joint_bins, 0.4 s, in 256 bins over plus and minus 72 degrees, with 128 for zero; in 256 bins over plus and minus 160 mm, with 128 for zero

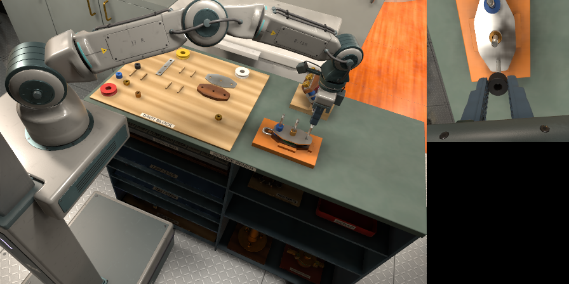R joints 50 70 -30 40 29 75 23, 426 -611 953, -1 0 -100, 100 -3 -1, 23. Torso joints 587. Base. Camera -315 -535 1585, 62 20 -76, 38 -92 7

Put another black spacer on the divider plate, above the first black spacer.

128 129 128 127 128 127 128 0 128 128 128 128
